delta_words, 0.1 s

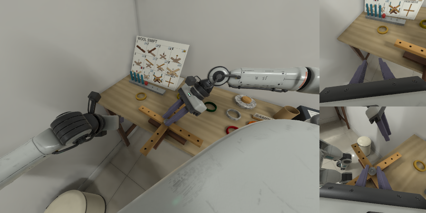R 33 390 284, -63 76 -15, -23 0 97, 30. L -210 415 301, -2 77 64, 100 0 3, 46. Base. Head -32 47. Camera 489, 0 73 68, 100 0 0

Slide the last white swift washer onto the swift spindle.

R down 5 away 1 tipaway 0 close 4 L right 0 B500500500 E501500
